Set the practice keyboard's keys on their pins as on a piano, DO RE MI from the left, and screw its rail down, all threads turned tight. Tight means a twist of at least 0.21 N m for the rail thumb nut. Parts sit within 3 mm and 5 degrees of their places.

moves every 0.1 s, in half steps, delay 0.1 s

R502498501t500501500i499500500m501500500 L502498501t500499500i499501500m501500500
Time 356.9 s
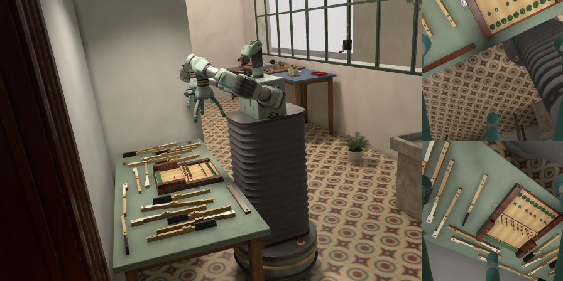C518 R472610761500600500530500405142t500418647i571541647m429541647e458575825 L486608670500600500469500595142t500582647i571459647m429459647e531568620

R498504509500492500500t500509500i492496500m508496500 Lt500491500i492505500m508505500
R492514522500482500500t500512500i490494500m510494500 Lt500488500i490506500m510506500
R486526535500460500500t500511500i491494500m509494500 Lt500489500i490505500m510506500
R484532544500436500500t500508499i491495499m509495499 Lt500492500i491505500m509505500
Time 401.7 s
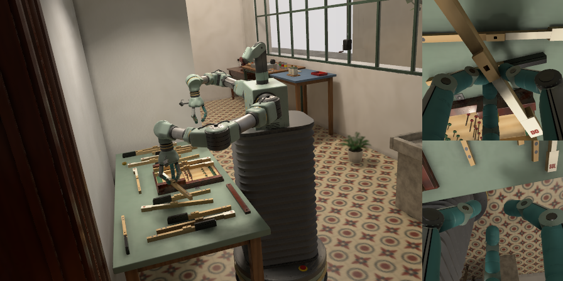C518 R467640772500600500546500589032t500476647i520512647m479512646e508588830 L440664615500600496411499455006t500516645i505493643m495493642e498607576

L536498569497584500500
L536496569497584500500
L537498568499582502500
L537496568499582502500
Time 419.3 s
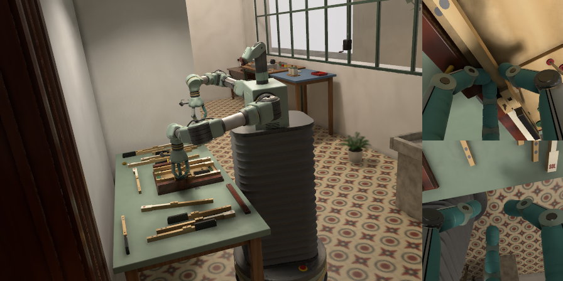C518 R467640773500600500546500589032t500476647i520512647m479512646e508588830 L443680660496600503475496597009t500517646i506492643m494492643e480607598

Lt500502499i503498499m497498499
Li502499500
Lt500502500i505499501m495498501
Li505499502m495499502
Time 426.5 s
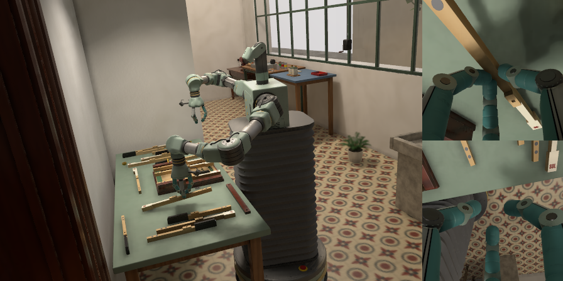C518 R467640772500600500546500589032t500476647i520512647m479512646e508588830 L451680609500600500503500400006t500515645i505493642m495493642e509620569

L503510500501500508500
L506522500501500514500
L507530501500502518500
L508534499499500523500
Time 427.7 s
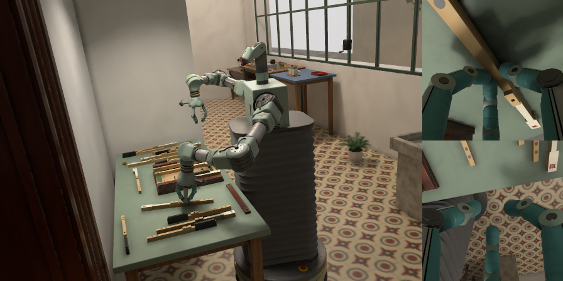C518 R467640772500600500546500589032t500476647i520512647m479512646e508588830 L451689609482598499502500400011t500518645i507491643m492492642e517627566

Lt500502499i502499500
Lt500501500i505498501m496498501
Lt500501501i508498503m493498503
Lt500502501i509498503m492498503
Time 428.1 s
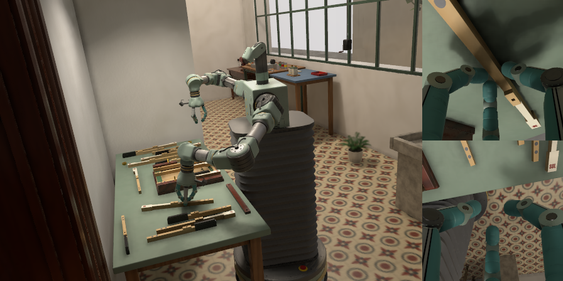C518 R467640772500600500546500589032t500476647i520512647m479512646e508588830 L451689609482598499502500400016t500521645i509490643m490490642e517627566

Lt500502501i508499503m492499503
Lt500502501
Li503499501
Lm498499501
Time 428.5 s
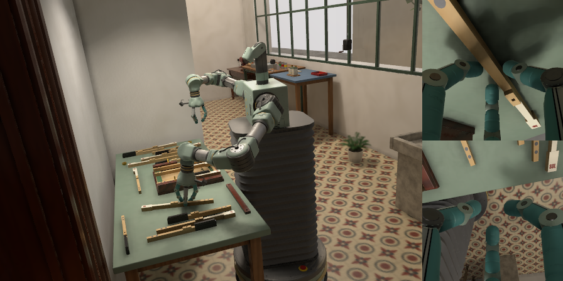C518 R467640772500600500546500589032t500476647i520512647m479512646e508588830 L451689609482598499502500400030t500523647i519488646m481489646e517627566

Li502500500
Li501500500
hold
L500482500501498496500
L500452500502498488500
L498430496501498480500
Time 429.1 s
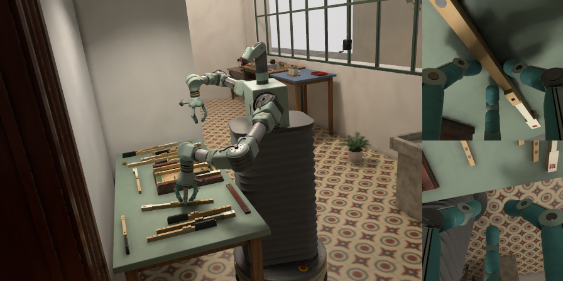C518 R467640772500600500546500589032t500476647i520512647m479512646e508588830 L451688609483599499503500400031t500524647i520488646m480488647e517626566

L496424489501498472500
L498440487501498472500
L498462490500500479500
L500482497501500490500
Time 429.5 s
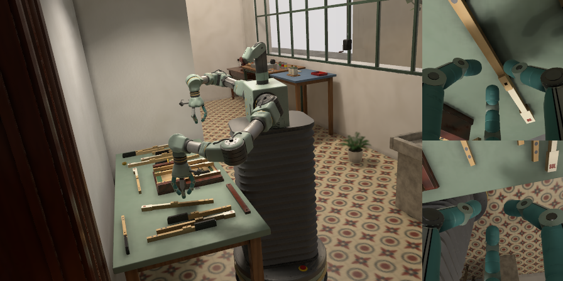C518 R467640772500600500546500589032t500476647i520512647m479512646e508588830 L451677607498600500504500400031t500524647i520488646m480488647e510619568

hold
hold
L503512503500502500500
L505530507
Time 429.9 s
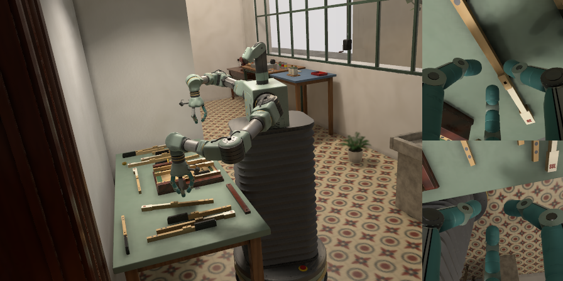C518 R467640772500600500546500589032t500476647i520512647m479512646e508588830 L451676607500600500504500400031t500524647i520488646m480488647e510618568

L505554510500504500500
L504570508
L502564507
L503550503
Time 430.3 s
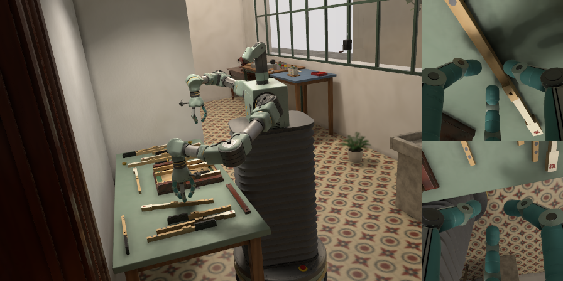C518 R467640772500600500546500589032t500476647i520512647m479512646e508588830 L451687609500600500502500400031t500524647i520488646m480488647e510624569

L503528500
L503512500
hold
Lt500495500i497502500m503502500
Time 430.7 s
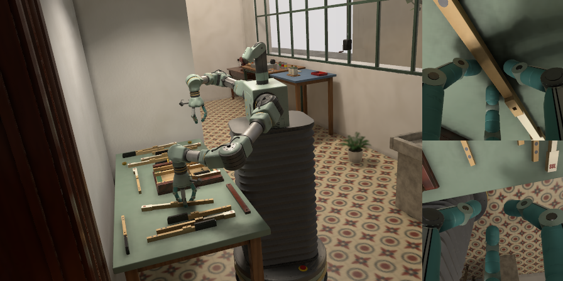C518 R467640772500600500546500589032t500476647i520512647m479512646e508588830 L451691609500600500502500400031t500524647i520488646m480488647e510626570

Lt500489500i490505500m509506500
Lt500492497i491505496m509506496
Lt500497500i498501500m502501500
Lt500496499i498502499m503502499
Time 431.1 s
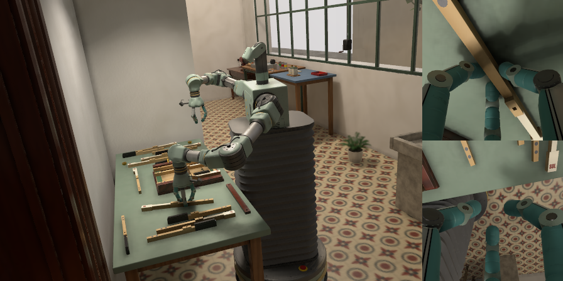C518 R467640772500600500546500589032t500476647i520512647m479512646e508588830 L451691609500600500502500400017t500517647i513491645m486491646e510626570

Lt500484493i487509493m514509492
Lt500475486i473517481m527517481
Lt500471481i470520475m530520475
L503494500t500474483i477517480m522517480
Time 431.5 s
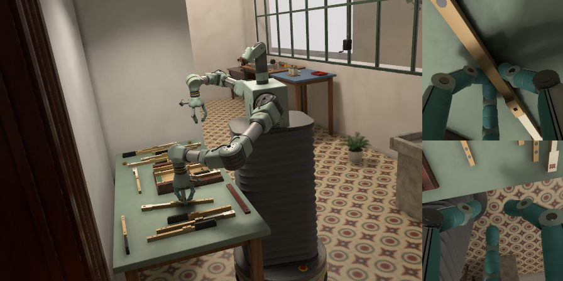C518 R467640772500600500546500589032t500476647i520512647m479512646e508588830 L451691609500600500502500400007t500515646i506492643m495492643e510626570

L503478500t500475485i480516483m520516483
L501458498t500477486i481516484m519516484
L500442500i482516485m518516485
L503440500t500478487i482515485m517515485
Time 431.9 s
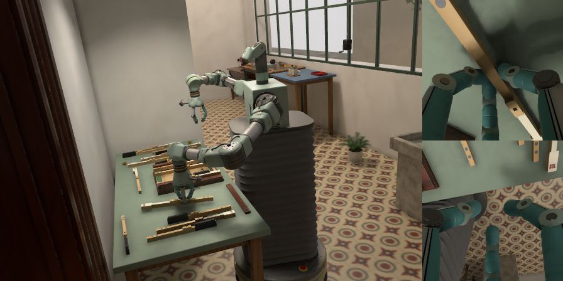C518 R467640772500600500546500589032t500476647i520512647m479512646e508588830 L451687609500600500502500400007t500515646i505492643m495492643e510625569

L503454500i483515485
L503474500i483515486m517515486
L502490501500502500500t500479488
L502496501
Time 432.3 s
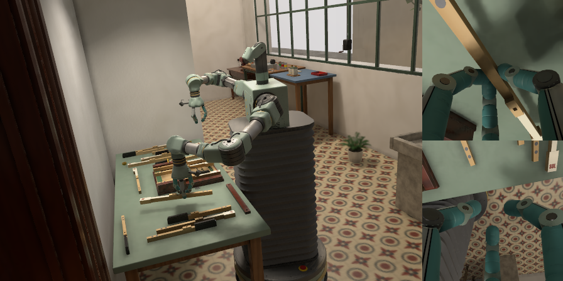C518 R467640772500600500546500589032t500476647i520512647m479512646e508588830 L451680609500600500502500400007t500515646i505492643m495492643e510621569

Lm516515486
hold
L503484500500502500500i484514486
L503464500500506500500
L502442501500522500500
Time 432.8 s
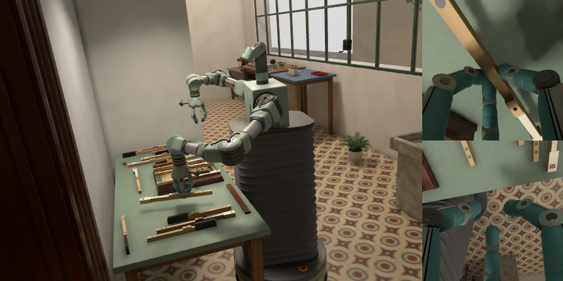C518 R467640772500600500546500589032t500476647i520512647m479512646e508588830 L451680609500600500501500400007t500515646i505492643m495492643e510620569

L499432507499544502500
L500432516499566502500
L499442526498576499500
L497454537498582499500
